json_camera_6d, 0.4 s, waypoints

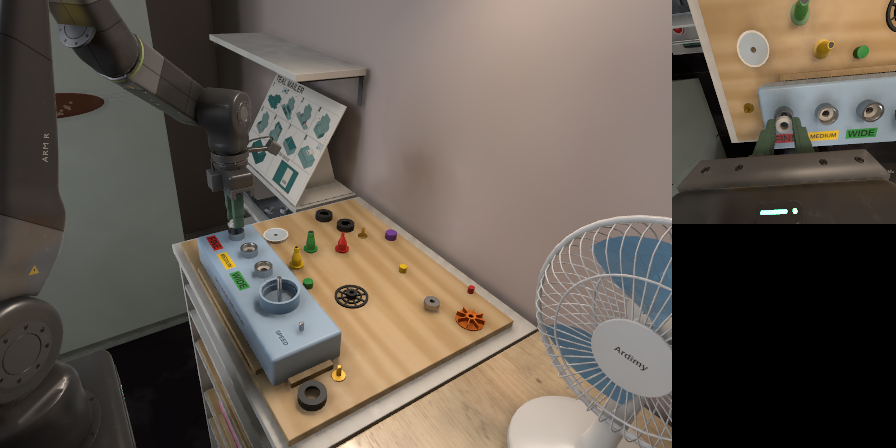R -207 -12 885, -5 85 52, 53 46 -71, 23. Base. Camera 1464, 5 -85 -52
{"arm": {"position": [-0.207, -0.012, 0.885], "rotation": [0.845, -0.243, 0.476, 0.532, 0.465, -0.707], "gripper": 0.023}, "base": [0.000, 0.000, 0.000]}

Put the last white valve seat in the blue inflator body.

{"arm": {"position": [-0.208, 0.001, 0.893], "rotation": [0.845, -0.243, 0.476, 0.532, 0.465, -0.707], "gripper": 0.013}, "base": [0.000, 0.000, 0.000]}
